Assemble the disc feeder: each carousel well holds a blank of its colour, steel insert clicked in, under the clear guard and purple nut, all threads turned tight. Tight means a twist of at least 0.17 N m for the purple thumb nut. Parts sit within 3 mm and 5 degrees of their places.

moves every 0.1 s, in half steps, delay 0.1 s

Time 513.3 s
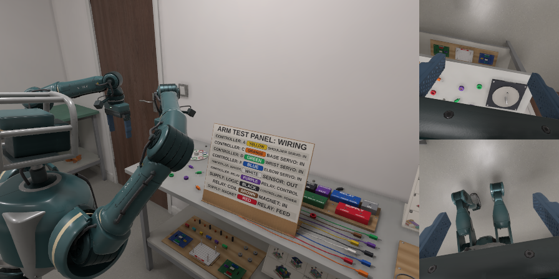C521 R472599459500600500577500436110e484559386 L414596506500600499423501564110e341559500

hold
R500496500 L500496500
R500488500e500488500 L500488500e500488500
R500474500e500474500 L500476500e500474500
R500462500e500462500 L500462500e500462500
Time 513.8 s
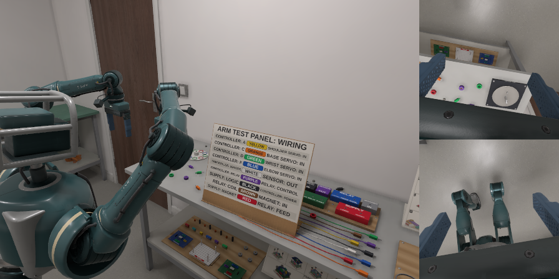C521 R472597459500600500577500436110e484559386 L414595506500600499423501564110e341558500

R500452500e498458501 L500452500e502458499
R500450500e498458501 L500450500e502458499
R500452500e498458501 L500452500e502458499
R500460500e500458500 L500458500e500458500
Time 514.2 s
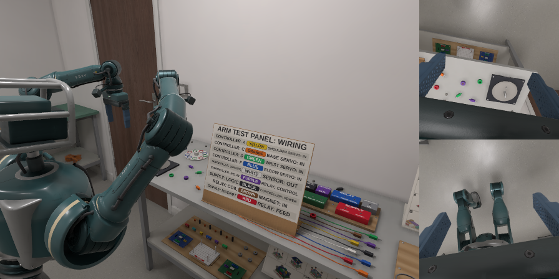C521 R472587459500600500577501436110e483550387 L414585506500600499423501564110e341550500

R500462500e500458500 L500462500e500458500
R500460500e500458500 L500460500e500458500
R500458500e500460500 L500458500e500460500
R500460500e500460500 L500460500e500460500
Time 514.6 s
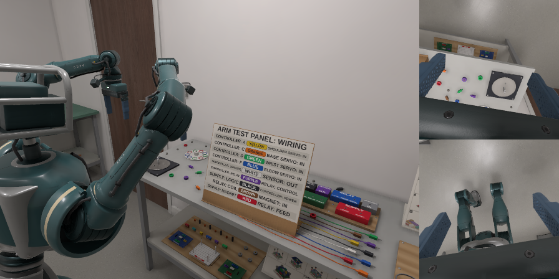C521 R472578459500600500577500436110e483541387 L414576506500600499423501564110e341541500

R500460500e500460500 L500462500e500460500
R500460500e500460500 L500460500e500460500
R500460500e500458500 L500458500e500460500
R500460500e500460500 L500460500e500460500
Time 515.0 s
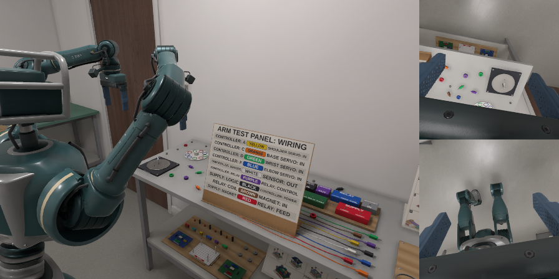C521 R472569459500600500577501436110e483533387 L414567506500600499423501564110e341532500

R500460500e500460500 L500462500e500460500
R500462500e502460499 L500462500e498460501
R500464500e502460499 L500462500e498460501
R500468500e503460497 L500468500e497460503
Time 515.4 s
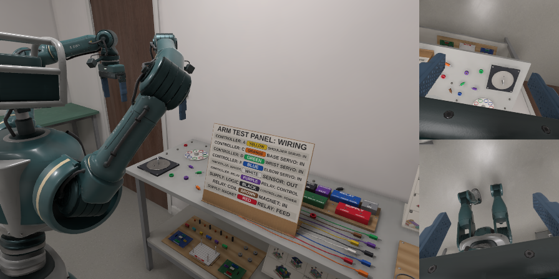C521 R472561459500600500577500436110e483524386 L414559506500600499423501564110e341524500

R500480500e503470497 L500480500e497470503
hold
hold
hold
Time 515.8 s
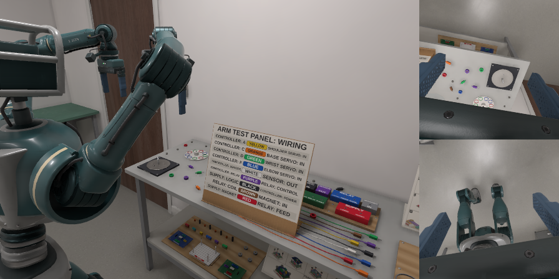C521 R472558459500600500577500436110e484518386 L414555506500600499423501564110e341518500

hold
hold
B502500497
B507502489
B514504478
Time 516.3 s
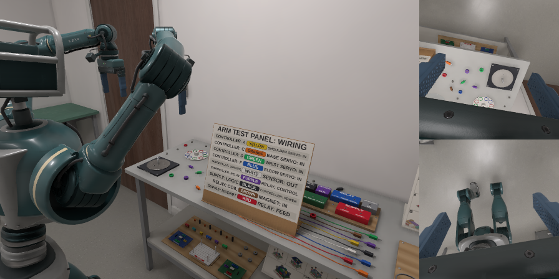C521 R472557459500600500577500436110e484518386 L414555506500600499424501564110e341518500

B521505466
B528506456
B534507447
B540508439
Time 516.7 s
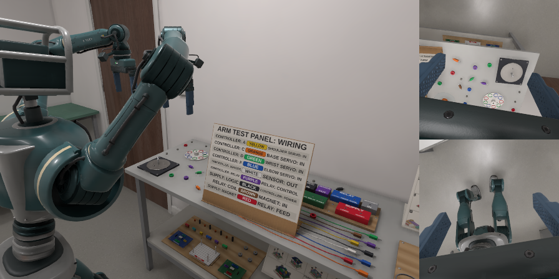C521 R481557458500600500571500429110e486518384 L427555510500600499430501571110e354518511

B544508431
B548509426
B550509422
B551509420
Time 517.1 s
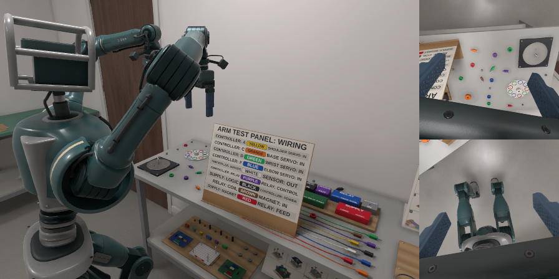C521 R499557454500600501555501417110e489518381 L456555515500600499445501584110e385518531

B552509419
B551510421
B549509423
B546509426
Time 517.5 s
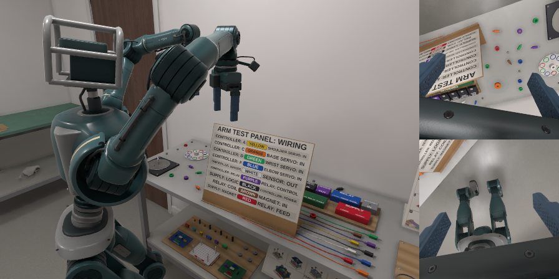C521 R519558444500600501534501406110e492518375 L492555514499600499466500594110e426518546

B543508432
B538508440
B533507448
B527506458
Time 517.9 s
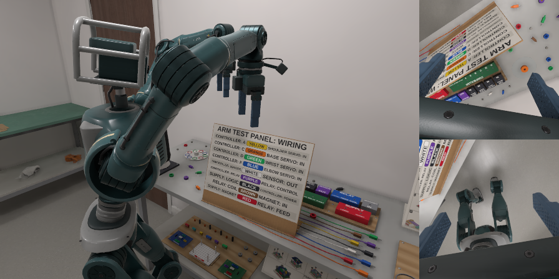C521 R534558432500600501515501401110e493518370 L521555506499600499486500599110e463518551

B521504467
B514503478
B506501490
hold
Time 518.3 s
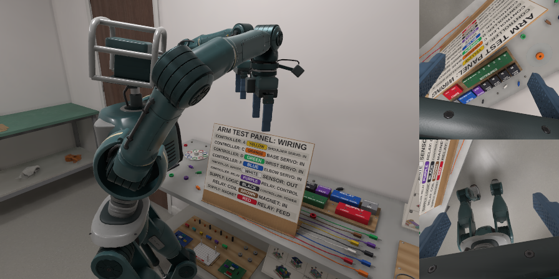C521 R541558425500600501504501400110e494518368 L536555500499600500496500600110e482518550

hold
hold
hold
L514496514500504498460
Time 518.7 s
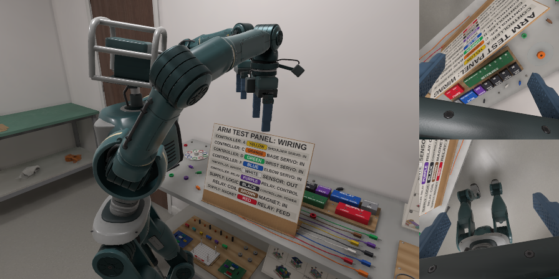C521 R540557425500600501504501400110e494518367 L535555499499600499497501600110e483518550

L529492535500508494460
L554502560500512490460
L573516583500516488460e513528528
L585528593500514488460e515532533
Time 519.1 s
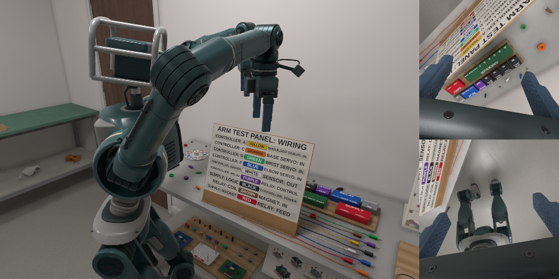C521 R540557424500600501504501400110e494518367 L542555506503600500502500600088e484520553

L585534593500510488460e517534531
L583542593500506488460
L583548591500500488466e527550529
L583552589498494488500
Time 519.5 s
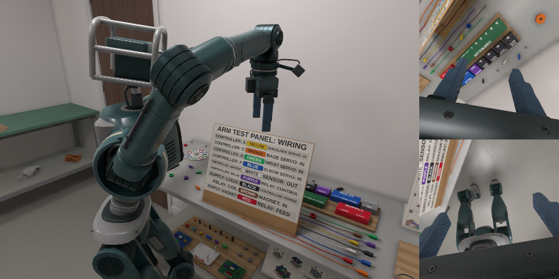C521 R540557425500600500504500400110e494518367 L559562526512599499510500599052e488528559

L583556589498486488500
L579562585500478490500e536548511
L575570583500470492500
L569578578500462496500
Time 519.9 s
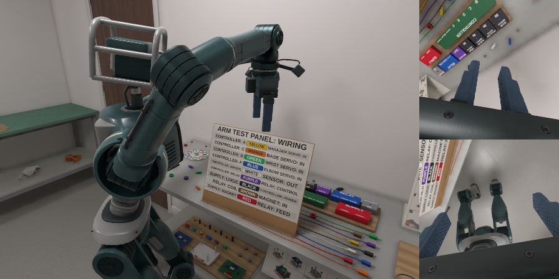C521 R540557425500600501504501400110e494518367 L576574544519598499501500600027e495538563

L561584576500456498500
L548590570500450504500
L534596567498446510500
L510600556493446516500
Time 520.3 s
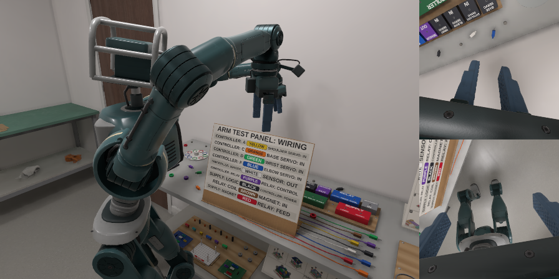C521 R540557425500600500504500400110e494518367 L589592561518598505471500596027e504547561

L488606550487446522500
L465604541481450525500
L447602534475454529500
L433594528471460529500
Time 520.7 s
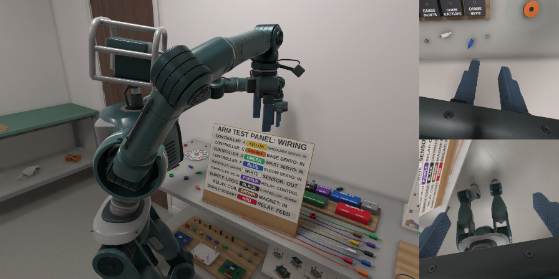C521 R540557424500600500504500400110e494518367 L587613572501600500437500578027e512560558

L423592523469464527500
L417586521471472523500
L409582523471480521500
L405578523473488519500
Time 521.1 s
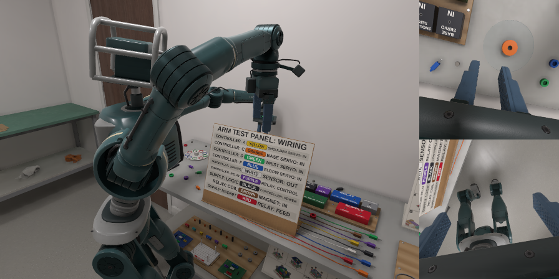C521 R540557425500600501504501400110e494518367 L571633577484596477419500558027e509572564

L401576523477494515500
L395574526486504510500
L393570532496514502500
L395564536508526492500
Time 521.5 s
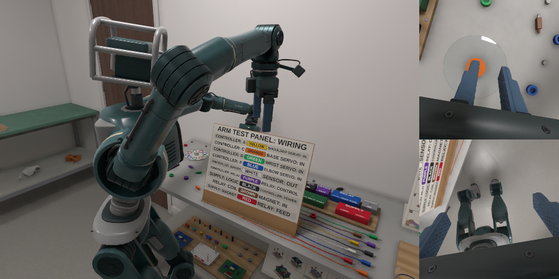C521 R540558425500600501504501400110e494518367 L550649582475589462416500554027e496579576

L399558539519538485500
L409550539523544479500
L423544535523544475500
L449532526519536479500
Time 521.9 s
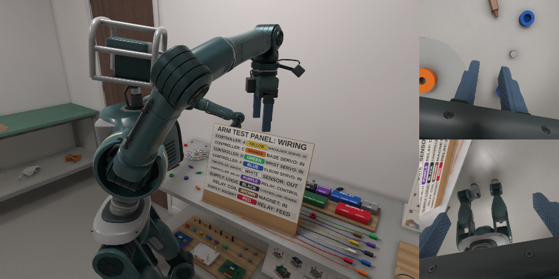C521 R540557425500600501504501400110e494518367 L528662590476595478432500573027e474579587

L473522515513524484500
L488512508
hold
L500500500500500500500
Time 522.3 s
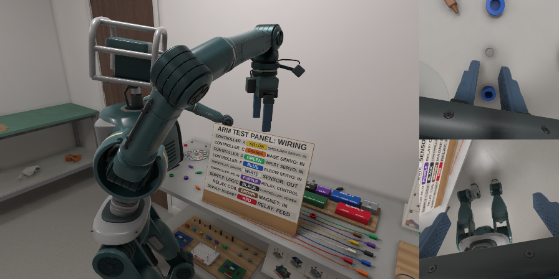C521 R540557424500600501504501400110e494518367 L520667594485598491447500585027e462580590

hold
L498502498
L488510490
L479518481
L479522483
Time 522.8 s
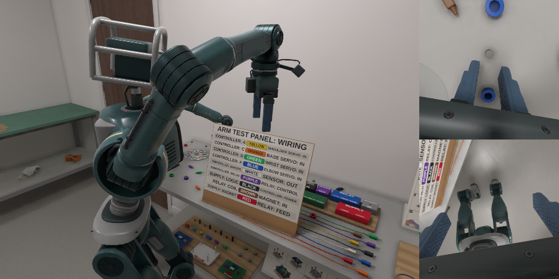C521 R540557425500600500504500400110e494518367 L520668593485598491447500585027e461580590

L486522488
L494524494
L498522498
L500516500
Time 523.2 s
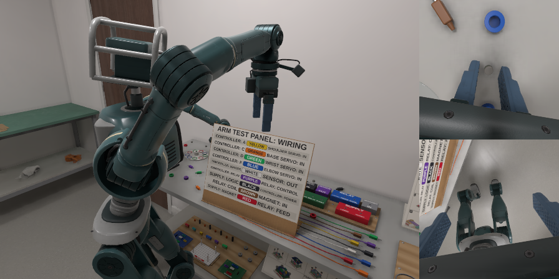C521 R540557425500600500504500400110e494518367 L516672590485598491447500585027e460581590

L500510500
L500510500
L500512500
hold
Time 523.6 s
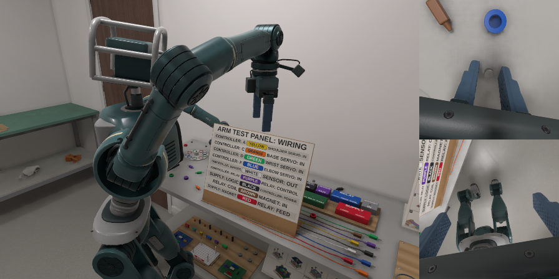C521 R540557425500600500504500400110e494518367 L516675590485598491447500585027e461581590

hold
hold
L500504500
L500506500
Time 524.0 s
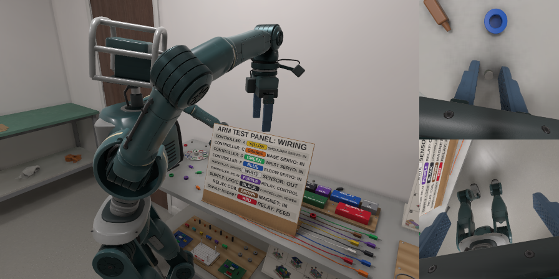C521 R540557425500600500504500400110e494518367 L516676590485598491447500585027e462581590

L500506500
hold
hold
L500500502
L502494502500500500473
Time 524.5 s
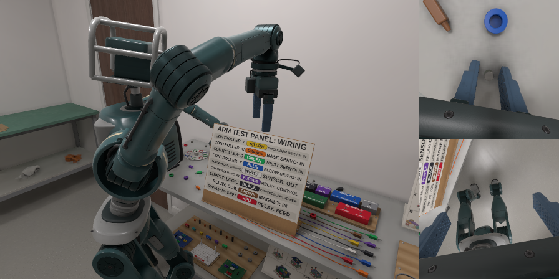C521 R540557424500600501504501400110e494518367 L516676590485598491447500585027e462581590

hold
L500496500
hold
L500498500
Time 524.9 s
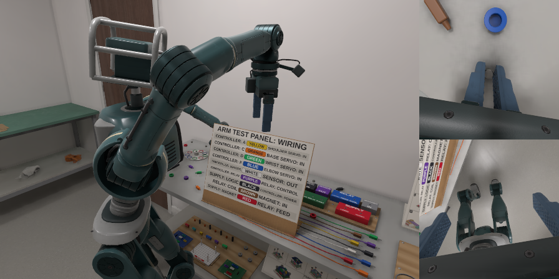C521 R540557424500600501504501400110e494518367 L516676591485598491447500585012e462581590

hold
L500496500
L500476500500498500500
L504454504500492500500
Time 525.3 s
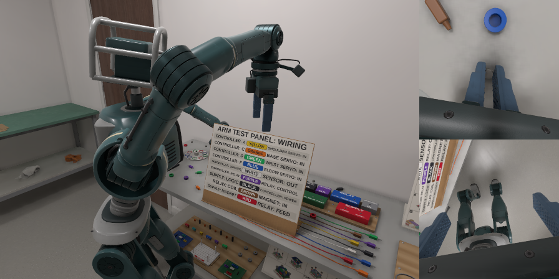C521 R540557425500600500504500400110e494518367 L516675591485598491447500585012e461581590

L515442517500466500500
L531444531498436500500
L541464541498414500500
L544488546500408500500
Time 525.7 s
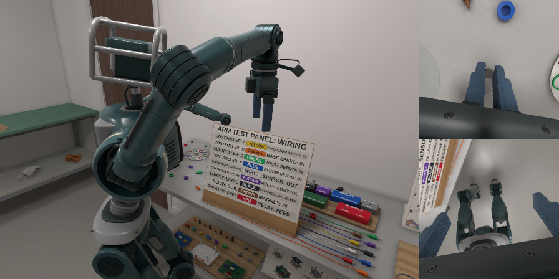C521 R540557425500600500504500400110e494518367 L521663595489598486423501563012e458580590

L542504545500410500500
L539514541500420500500
L529522529500444500500
L515526517500468500500
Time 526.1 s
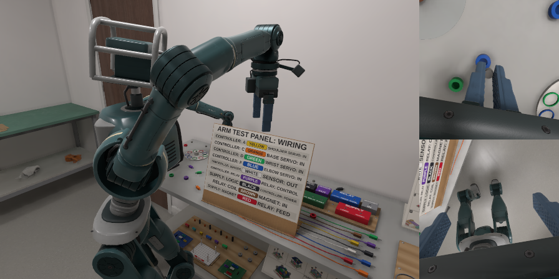C521 R540557425500600500504500400110e494518367 L529665604498598482400500506012e465580589

L506518508500484500500
L502506502
hold
hold
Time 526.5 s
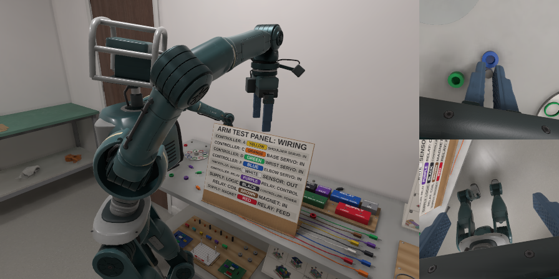C521 R540557425500600500504500400110e494518367 L531668606500598482400500496012e468582588

hold
hold
hold
L498500500
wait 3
L500502488
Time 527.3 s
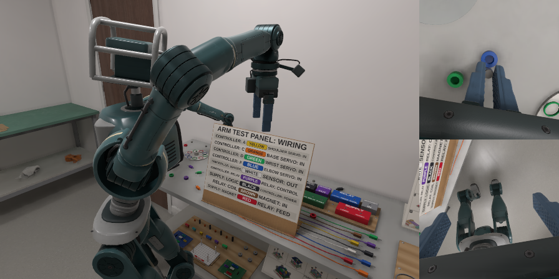C521 R540557425500600500504500400110e494518367 L530668606500598482400500496012e468581589

L501504478
L501514484
L500522494
L500524500
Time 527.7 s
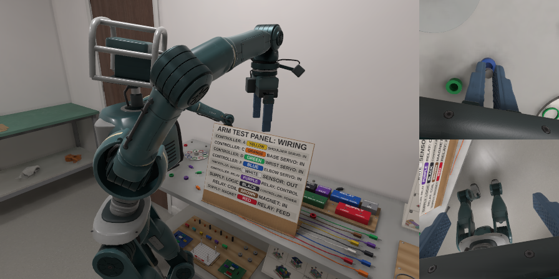C521 R540557424500600501504501400110e494518367 L531669603500598482400500496012e467582589

L502518500
L500514500
L500510500
L500508500
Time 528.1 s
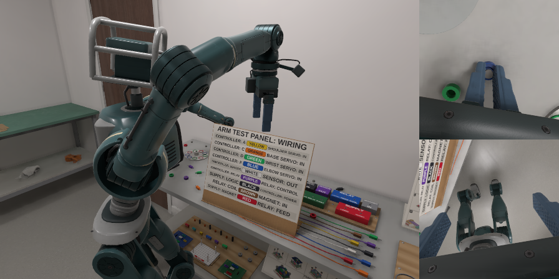C521 R540557425500600500504500400110e494518367 L531673603500598482400500496012e469583588

L500508500e504494498
hold
hold
hold
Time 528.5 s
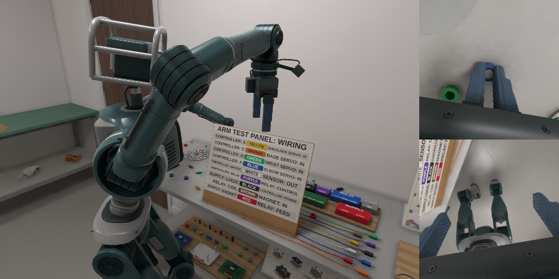C521 R540557424500600501504501400110e494518367 L531674603501598482400500496012e470582588

hold
L500502500500500500520
L500500500500500500524
L500498500
hold
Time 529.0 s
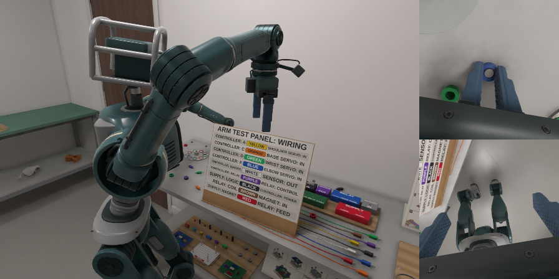C521 R540558424500600501504501400110e494518367 L531674603501598483400500496021e470582588

hold
L500500500
L500506500
L500510500
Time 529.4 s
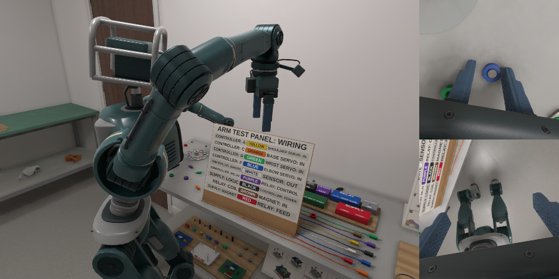C521 R540557425500600501504501400110e494518367 L531674603500598482400500496036e470582588

L500508500
L500506502500500500465
hold
L500500500
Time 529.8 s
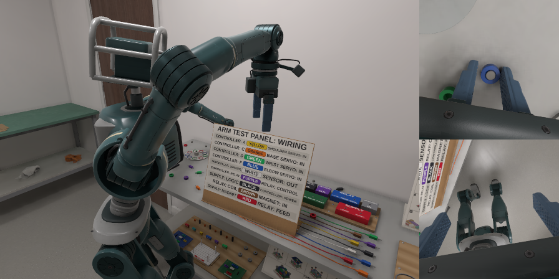C521 R540557425500600500504500400110e494518367 L531676603500598482400500496026e471583588

hold
L500496500
L498480502
L494458504500498500500
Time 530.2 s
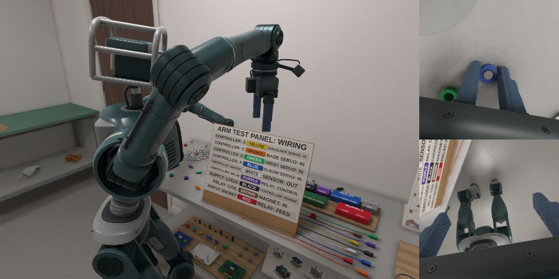C521 R540557425500600500504500400110e494518367 L531675603500598482400500496023e471583588

L473440519500486500500
L449432538500470500500
L426450556500458500500
L414474565500452500500
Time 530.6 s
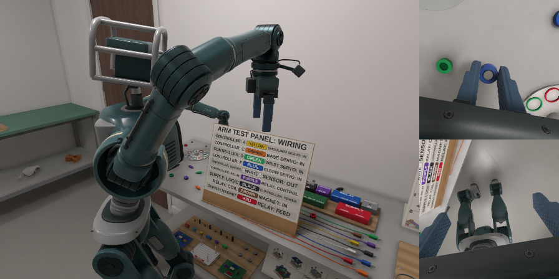C521 R540557424500600501504501400110e494518367 L523662608503598483402500482023e460580590

L408496571498448500500
L410508569498448500500
L418526563500452500500
L432540552500460500500e476508495
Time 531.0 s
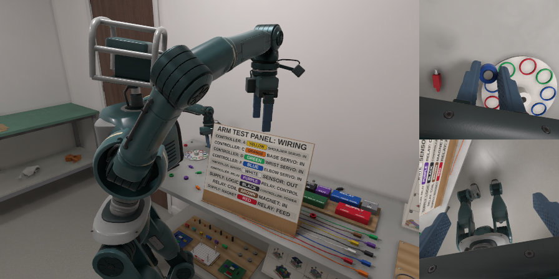C521 R540557425500600501504501400110e494518367 L504662623510598485415500447023e444580590

L455542534500474502500
L477534519502486500500
L492518506
hold
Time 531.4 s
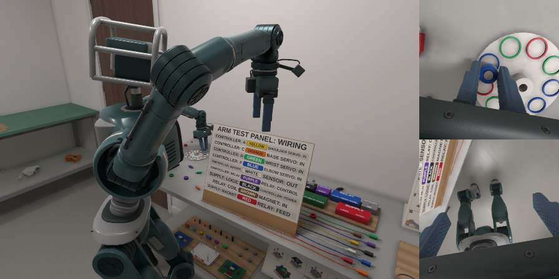C521 R540557425500600501504501400110e494518367 L496670629512598487426500433023e442581590

L500500500
hold
L502500500
L508500494
L512504488
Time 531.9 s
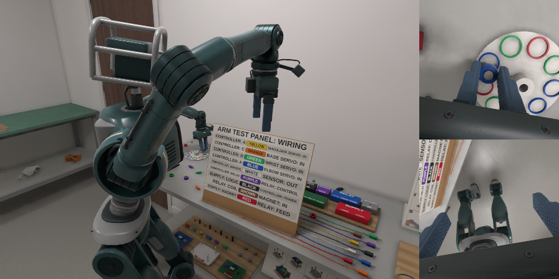C521 R540557425500600500504500400110e494518367 L496670629512599487426500433023e442581590

L510510490
L504516496
L500516500
L500512500
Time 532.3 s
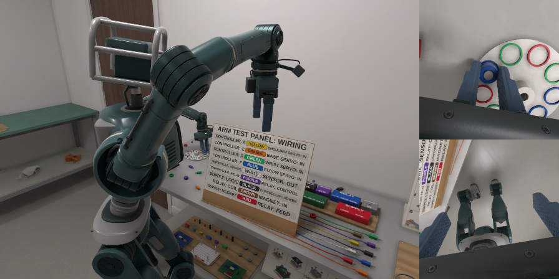C521 R540557425500600500504500400110e494518367 L497672628512599487426500433023e443581590

L500508500
L500506500
L500506500
hold
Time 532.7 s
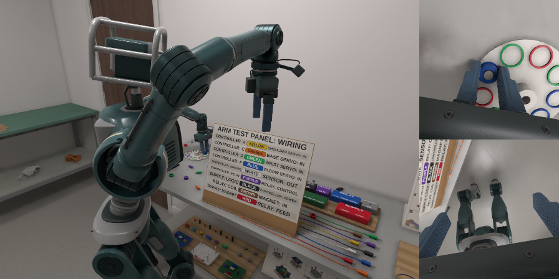C521 R540557424500600501504501400110e494518367 L497674628512598487426501433023e444581590

hold
L500502500500500502510
hold
hold
L500498500
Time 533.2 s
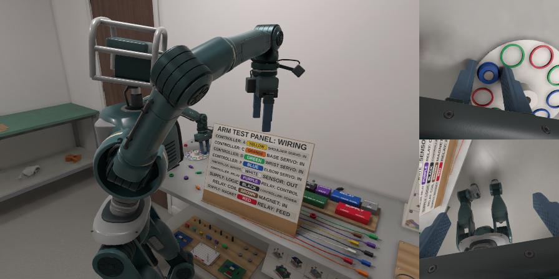C521 R540558425500600500504500400110e494518367 L498674628511599487426500433033e445581590

L500490500
L500486500
L504488496
L506492492
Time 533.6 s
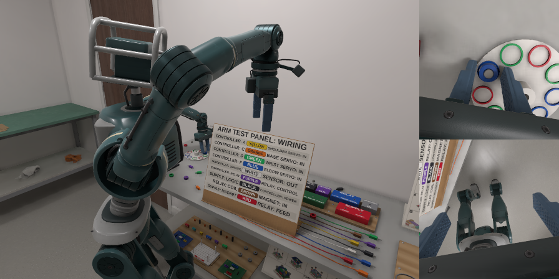C521 R540557425500600500504500400110e494518367 L498672628511599488425500433033e444581590

L506496494
L502498498
hold
L500500500500500500467
hold
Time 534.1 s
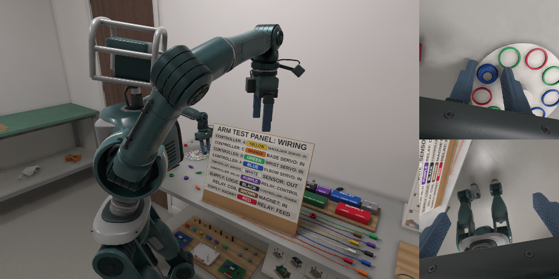C521 R540557425500600500504500400110e494518367 L498671627511599487425500433033e443581590

hold
hold
hold
hold
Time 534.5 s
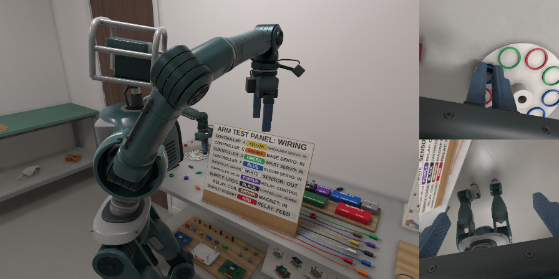C521 R540557425500600500504500400110e494518367 L498671627511599487426500433005e443581590

hold
L500506500
L500514500
L500522500
